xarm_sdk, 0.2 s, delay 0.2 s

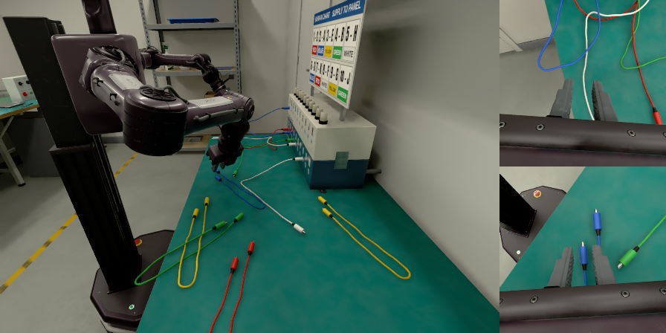R 331 -161 58, -18 54 -82, 95 32 0, 24. L 520 253 139, 45 -35 -82, -62 -79 0, 24. Base. Camera 189 -916 449, 29 84 -46, 94 -34 -2
right.set_servo_cartesian([330.5, -160.9, 57.7, -179.8, -35.1, 108.4])
right.set_gripper_position(186)
left.set_servo_cartesian([520.0, 253.4, 139.2, -179.9, -35.0, -38.2])
left.set_gripper_position(186)
base.move(0.0, 0.0, 0.0)

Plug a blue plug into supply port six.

right.set_servo_cartesian([329.3, -160.1, 47.2, -179.7, -35.1, 108.3])
left.set_servo_cartesian([519.9, 253.6, 139.2, -179.9, -35.0, -38.1])
base.move(-0.2, 0.0, 0.0)
